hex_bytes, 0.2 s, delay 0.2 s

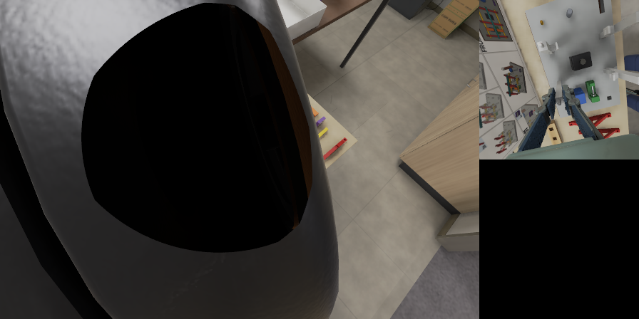R -26 623 233, -1 100 0, 63 1 -77, 18. Base. Camera 741, 10 92 39, 99 -10 0

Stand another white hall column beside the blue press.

7FE7FF776800800800D2B800800800
